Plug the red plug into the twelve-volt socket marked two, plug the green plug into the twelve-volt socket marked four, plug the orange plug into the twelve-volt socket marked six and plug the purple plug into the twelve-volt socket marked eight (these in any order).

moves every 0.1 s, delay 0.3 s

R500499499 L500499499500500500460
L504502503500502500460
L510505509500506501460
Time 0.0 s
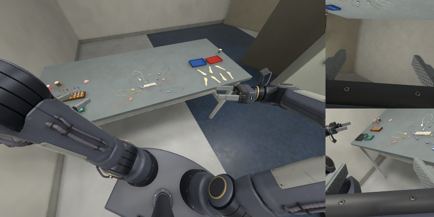C556 R561597339406523526534542584110e596545259 L397603335533530590405508532110e435533277

L518509517500511502500
L525512524499516503500
L529515529499519503460
L531516530499519503460
L532517531499519504460
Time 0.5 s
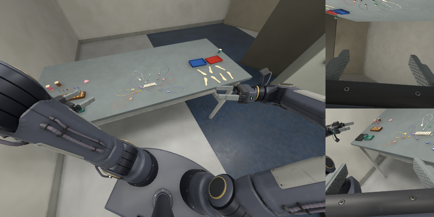C556 R561597339406523526534542584110e596545259 L404607342545531584411505546084e431534278

L532517531500519504460
L533518533500519503472
L533519533499518503500
L534520533499518503500
L533520532499517503500
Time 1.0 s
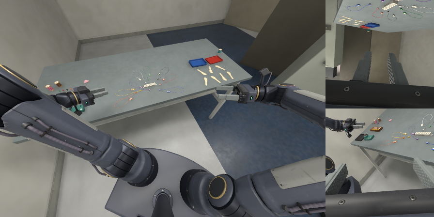C556 R561597339406523526534542584110e596545259 L423617362571536560435501576013e420540285

L533520532499516503500
L533521533500516503500
L533523533500515503500e488529538
L532524532500514503500e492531539
L533524532500513503500
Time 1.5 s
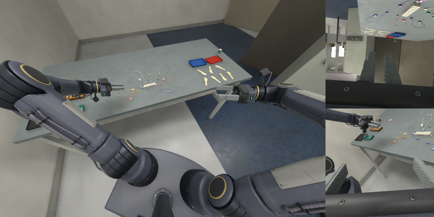C556 R561597339406523526534542584110e596545259 L438628378584541537459500591013e410552301

L533525531500512503500
L531528530500511502500
L531530530500510502500
L528531528500508502500
L525530525500506501500
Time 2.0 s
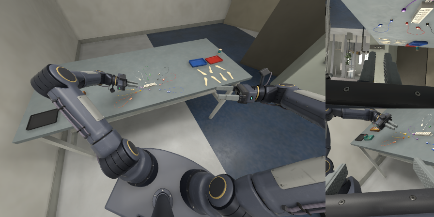C556 R561597339406523526534542584110e596545258 L455642396588545515483499599013e409569323

L520530519500504501500
L515529514500503501500
L509523509
L505516504
L502507501
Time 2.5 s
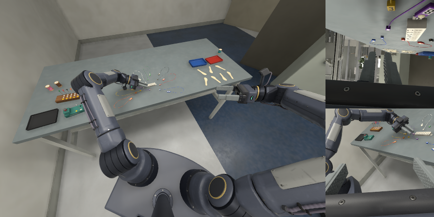C556 R561597339406523526534542584110e596545258 L468660408588547504495500600013e417588339

hold
hold
L500499499
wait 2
L500498498
hold
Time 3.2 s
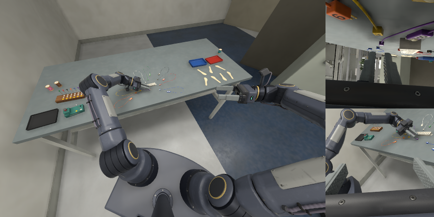C556 R561597339406523526534542584110e596545258 L469663409588547505495500600013e418592341

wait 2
L500503500
L500507501500499500500
L500508500
L500507499
L500506499
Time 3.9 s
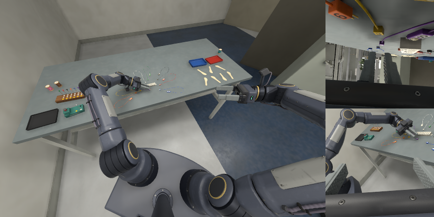C556 R561597339406523526534542584110e596545258 L469664409588547505495500600013e418593341

L500504499
hold
hold
hold
L501499499500500500497
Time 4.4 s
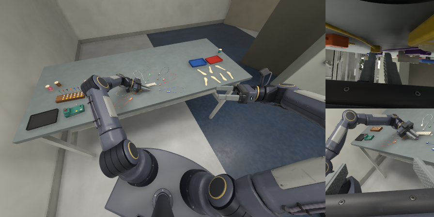C556 R561597339406523526534542584110e596545258 L469667410588547506494500600013e418595342

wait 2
L500499499
L500499499500500500497
hold
L500499499
hold
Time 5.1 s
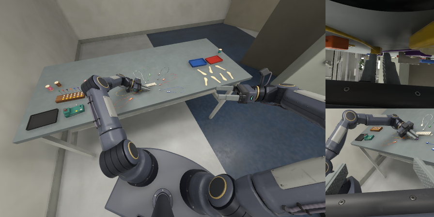C556 R561597339406523526534542584110e596545258 L469667410588547506494500600007e418595342

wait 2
L500492499501500502500
L501484501503501505500
L503479504505502509500
L504479507507502513500
L506484510508502515500
L507489513508503516500
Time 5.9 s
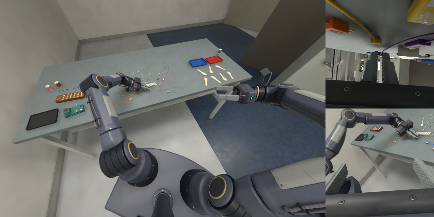C556 R561597339406523526534542584110e596545258 L469663410586551506495497600007e420589341

L508494516508503516500
L509497517507503516500
L507499514506503513500
L506499511507505511500
L502500506515517509500
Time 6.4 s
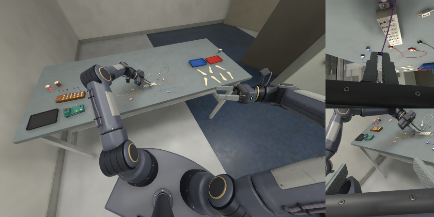C556 R561597339406523526534542584110e596545258 L472657417569571511502483599007e430579341

L501500502525531507500
L500500499530538506500
L500499498530539506500
L500498499529539506500
L500499499530540506500
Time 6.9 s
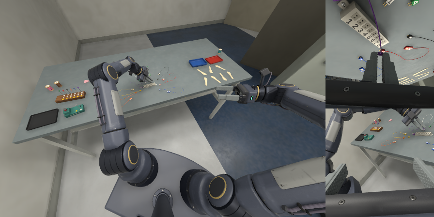C556 R561597339406523526534542584110e596545258 L474657422560579513537459583007e433579342

L500500499530539506500
L500499499530539506500
L499499499529539506500
L500499499530540506500
L500499499530539506500
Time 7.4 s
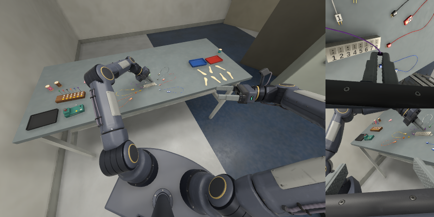C556 R561597339406523526534542584110e596545258 L474657422560579513579439509007e428581342

L500499498530540506500
L500499499530539506500
L500500500528536506500
L502501503519525509500
L503503506510512511500
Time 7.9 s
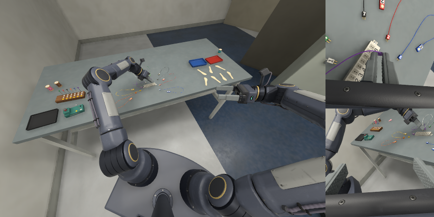C556 R561597339406523526534542584110e596545258 L474657422560579512560466427007e424585341

L505505506506505513500
L503508505504503513500
L502507503503502509500
L501507501
hold
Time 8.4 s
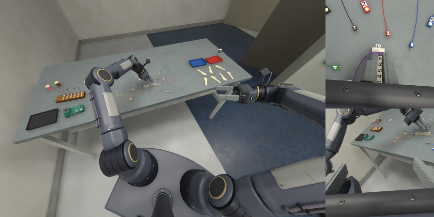C556 R561597339406523526534542584110e596545258 L475660424547587515534498406007e430584343

L500501498
hold
hold
L500500500
hold
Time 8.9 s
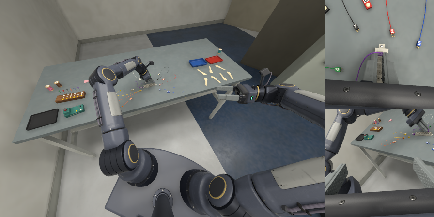C556 R561597339406523526534542584110e596545258 L476662425544589516534500406007e431584344

hold
L500501499
hold
L500502499
L500501499
hold
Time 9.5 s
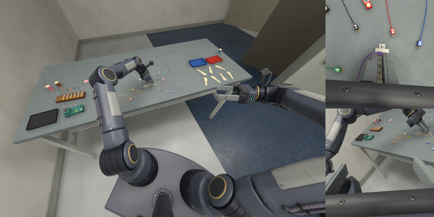C556 R561597339406523526534542584110e596545258 L476663425544588516534500406007e431585344

hold
L500501499
hold
L500503499
L500505499
L500506499
hold
L500504499
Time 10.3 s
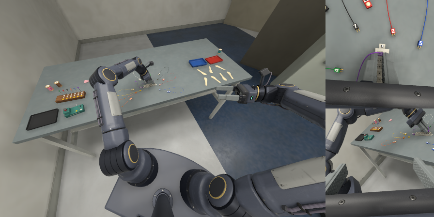C556 R561597339406523526534542584110e596545258 L476663425544588516534500406007e431585345

hold
hold
L500501499
L500500499
L500499499
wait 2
L500499499500501500509
hold
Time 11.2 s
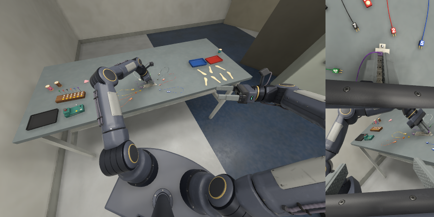C556 R561597339406523526534542584110e596545258 L476665425544588516534500406007e431586345

L500499499500500500500
hold
hold
hold
hold
hold
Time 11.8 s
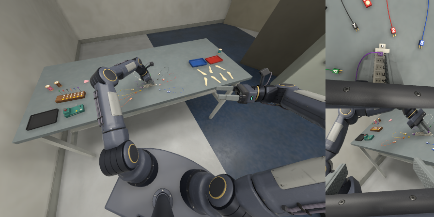C556 R561597339406523526534542584110e596545258 L476665425544589515533500406016e431586345

L500492499500500500497
L499484499500499500500
L497478497501497497500
L495478494502494495500e484487489
L489479492502490492500
L486482490502489491500
L485487489502491491500
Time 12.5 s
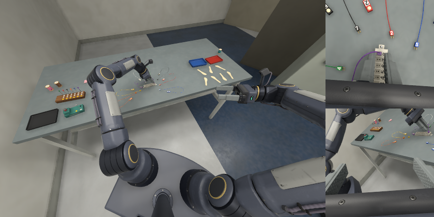C556 R561597339406523526534542584110e596545258 L474656424547586520539500408013e428581341

L487491490500490492500
R500500499 L492496494489478490500
L498498497478465487500
L501499499472460485500
L500499499470457485500
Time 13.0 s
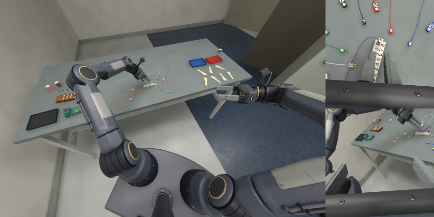C556 R561597339406523526534542584110e596545258 L468651420554579529559489420013e418574333

L500499499471458485500
L500499499471458485500
L499499499471457485500
L500499499471457485500
L501499499471457485500
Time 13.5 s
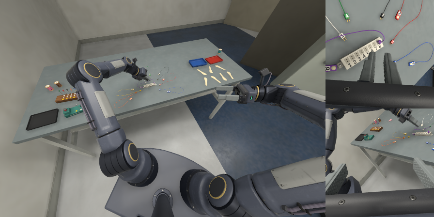C556 R561597339406523526534542584110e596545258 L468651420554579529583444499013e424570334

L500499499471458485500
L500499499471458485500
L500499499471457485500
L500499499471458485500
L498499498473460485500
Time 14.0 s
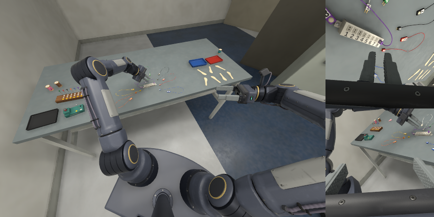C556 R561597339406523526534542584110e596545258 L469651420554579529525453584013e431567334

L491498493483471487500
L482497486494484490500
L472498480500490490500
L467499477502489488500
L465501476502489487500
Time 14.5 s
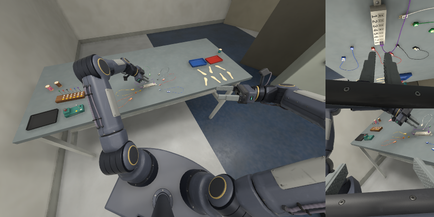C556 R561597339406523526534542584110e596545258 L465651417556576532471482594013e431564332

L467503477501490486500
L470509479501490486500
L475514481501490486500
L481520485501491486500
L487523490501492487500
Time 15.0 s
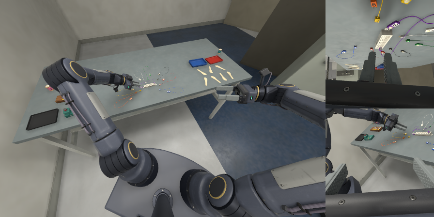C556 R561597339406523526534542584110e596545258 L446654405565559547448490585013e414563322

L493521494500495491500
L497514497500497495500
L499506498
hold
hold
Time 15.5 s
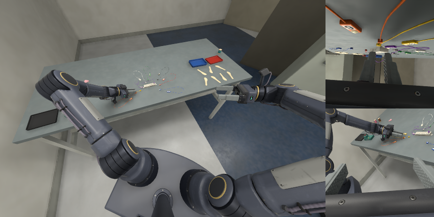C556 R561597339406523526534542584110e596545258 L441663401569548554438499579013e404573321

hold
L497501494500500499500
L493503490500499499500
L492505490
L494505493
L497505496
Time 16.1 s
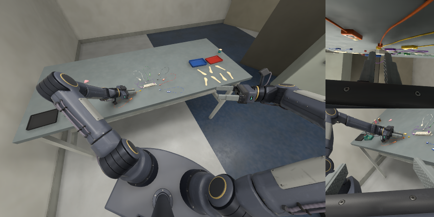C556 R561597339406523526534542584110e596545258 L440664400569547555438500578013e402574320

L500504499
L504502503
L507500506
L508499506
L506499504
